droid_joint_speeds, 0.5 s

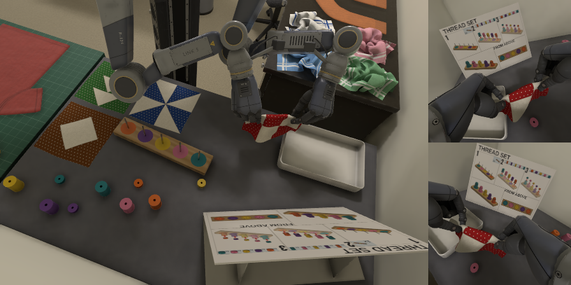R joints 0 32 -68 104 -8 -95 95, 421 84 132, 12 35 -93, 94 -34 -1, 0, tips 14 43 125, 16 55 127, 6 45 62, -10 44 56, -22 42 51. L joints -35 35 72 104 9 -109 -44, 460 186 134, -13 -35 -93, -94 33 0, 0, tips 16 -40 123, 17 -53 124, 7 -45 63, -10 -43 56, -22 -42 51. Torso joints 646. Base. Camera 758 -240 740, -43 25 -87, 36 93 9

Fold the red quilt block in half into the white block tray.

[0.00, 0.01, 0.01, -0.03, 0.02, 0.02, -0.01, 1.00, 0.000, 0.000, 0.000, 0.000, 0.000, 0.000, 0.000, 0.000, 0.000, 0.000, 0.000, 0.000, 0.000, 0.000, 0.000, 0.02, 0.01, -0.02, -0.04, -0.02, 0.02, 0.00, 1.00, 0.000, 0.000, 0.000, 0.000, 0.000, 0.000, 0.000, 0.000, 0.000, 0.000, 0.000, 0.000, 0.000, 0.000, 0.000, 0.000, 0.004, -0.001, 0.014]
